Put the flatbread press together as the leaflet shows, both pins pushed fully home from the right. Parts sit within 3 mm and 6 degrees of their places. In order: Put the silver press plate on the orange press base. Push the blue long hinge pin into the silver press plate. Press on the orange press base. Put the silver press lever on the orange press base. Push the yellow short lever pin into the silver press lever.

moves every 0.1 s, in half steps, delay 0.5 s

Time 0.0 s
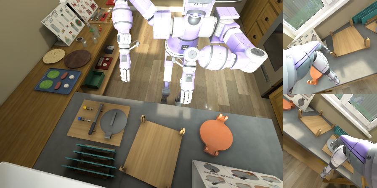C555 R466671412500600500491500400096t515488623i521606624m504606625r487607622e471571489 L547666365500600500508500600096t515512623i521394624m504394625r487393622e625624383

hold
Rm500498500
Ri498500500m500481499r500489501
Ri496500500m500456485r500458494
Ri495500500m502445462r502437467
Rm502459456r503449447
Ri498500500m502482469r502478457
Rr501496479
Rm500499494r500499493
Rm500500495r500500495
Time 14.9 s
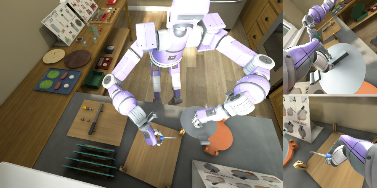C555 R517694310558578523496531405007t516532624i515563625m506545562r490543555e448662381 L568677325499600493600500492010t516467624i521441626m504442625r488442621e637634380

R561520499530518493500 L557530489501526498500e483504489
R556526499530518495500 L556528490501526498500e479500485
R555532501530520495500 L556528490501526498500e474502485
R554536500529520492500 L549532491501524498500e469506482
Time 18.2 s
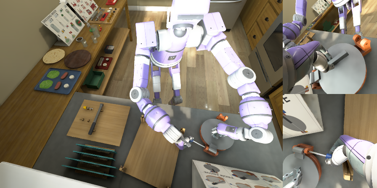C555 R560713311581547537471585455007t516532624i515563625m506545562r490543555e486670368 L600709319494600498582504443010t516467624i521441626m504442625r488442621e621647373

hold
hold
L500500500t499488497i500508498m500503499r500501500
Lt500501500i500501500m500501500r500501500
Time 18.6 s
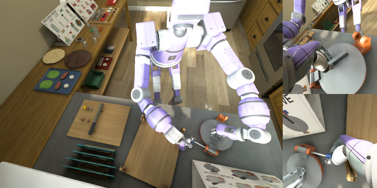C555 R562713310581547537471585455007t516532624i515563625m506545562r490543555e488670367 L600711319494600497583503444010t516467624i521441625m504442625r488442621e621648373

Li500499500m500499500r500499500
Lt500501500i500498500m500498500r500498500
Lt500501500i500498500m500497500r500497500
Lt500502500i500497500m500497500r500497500
Lt500508500i500491500m500491500r500490500
Lt499507500
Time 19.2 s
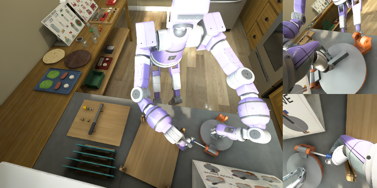C555 R562713310581547536471585455007t516532624i515563625m506545562r490543555e488670367 L600711319494600497583503444014t516469624i521440626m504441626r488442621e621648373

Lt499504500i500494499r500493500
hold
hold
hold
L500492500
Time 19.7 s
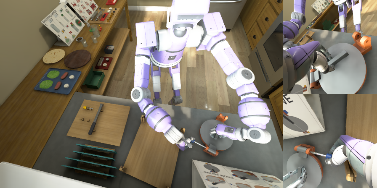C555 R562713310581547536471585455007t516532624i515563625m506545562r490543555e488670367 L600711319494600497583503444028t515475624i521432626m504432625r488433622e621648373

L500476500
L496456503e527476505
L487444507500496500500
L471438512500488500500
R502500501 L449442521502482501500
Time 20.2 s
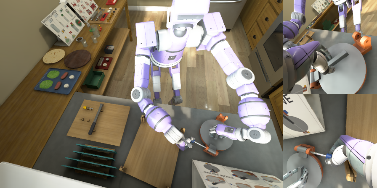C555 R562713310581547536471585455007t516532624i515563625m506545562r490543555e488670367 L600711319494600497583503444031t515476624i521430625m504431626r488430622e621648373

L434448529502478501500
L427452535502474501500e542486523
L427456533500474500500
L435462530502476501500
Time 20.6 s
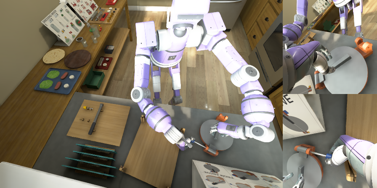C555 R562713310581547537471585455007t516532624i515563625m506545562r490543555e488670367 L598701320495600496584503446031t515476624i521430625m504431626r488430622e629643376

L449470521501482503500
L463478515500488500500
L479488510500492500500
L491494504
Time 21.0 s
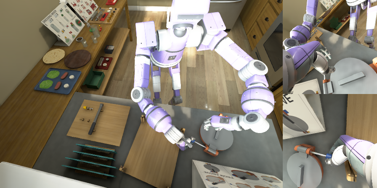C555 R562713310581547537472585455007t516532624i515563625m506545562r490543555e488670367 L584690326496600496592502461031t515476624i521430625m504430626r488430622e638640381

hold
hold
hold
R506500496t500516495i502484495
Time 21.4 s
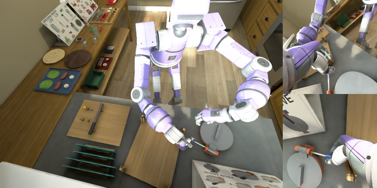C555 R562713310581547537471585455007t516532624i515563625m506545562r490543555e488670367 L574684330497600496596501472031t515476624i521430625m504430626r488430622e639638382

R513500491t501517494i503483494
R517500488t501518494i503482494
R520500488500498500500
R525498486
R529500483
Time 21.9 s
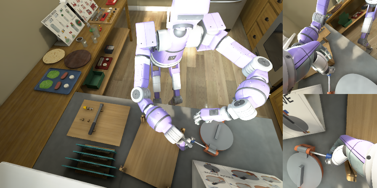C555 R562713310581547536471585455007t515532624i515563625m506545562r490543555e488670367 L573684331497600496596502474031t515476624i521430625m504430626r488430622e639639382

R530500481
R530500481
R529498483
R528500485
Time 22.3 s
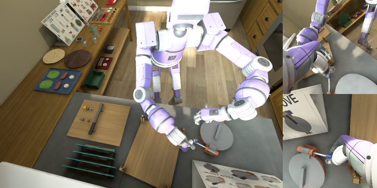C555 R566713308580546537472585455007t515532624i515563625m506545562r490543555e494667365 L573684331497600496596502473031t515476624i521430625m504430626r488430622e639639382

R522500487
R517500488
R510500494
hold
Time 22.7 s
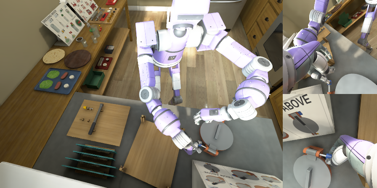C555 R572713304580546538472585455007t515532624i515563625m506545562r490543555e504662363 L573684331497600496596502473031t515476624i521430625m504430626r488430622e639639382

hold
hold
Rt501513496i502486496
Rt501504499i501495499
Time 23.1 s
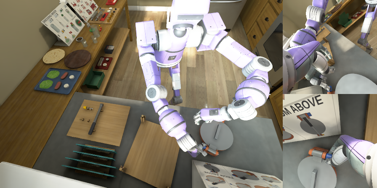C555 R576713301580546538472585455007t515532624i515563625m506545562r490543555e512657362 L573684331497600496596502473031t515476624i521430625m504430626r488430622e639638382

Rt500499500i500501500
Rt500499500i500501500
Rt500498500i500502500
Rt500498500i500502500
Rt500494500i500506500m500500502r500499502
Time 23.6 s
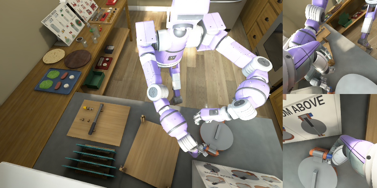C555 R576713301580547537472585455008t514532624i515563625m506545562r490543555e512657362 L573684331497600496596502473031t515476624i521430625m504430626r488430622e639639382

Rt501492500i500509500r500499505
Rt501493500i501510500m500499507r500497506
Ri501508500m500500506r500498506
Rm500500506r500499505
Rm500499505r500500504
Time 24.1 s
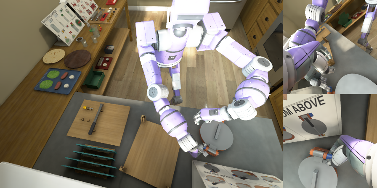C555 R577713301580546537472585455013t514528624i515567625m506545563r490543556e512657362 L573684331497600496596502473031t515476624i521430625m504430626r488430622e639639382

R500498500i500501500m500499504
R500482500m500499503
R498464499498500499500i500499500r500500501
R487450500494496499500i500498500
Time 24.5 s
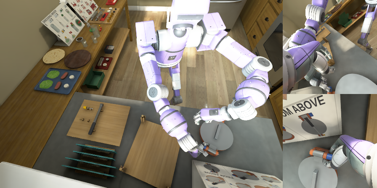C555 R577713301580546537472585455024t515521624i515576625m506545570r490540563e512657362 L573684331497600496596502473031t515476624i521430625m504430626r488430622e639639382

R471444503489492499500i500497500e437506495
R445456506483486498500i500496500
R428476509477482497500
R420486511474480498500
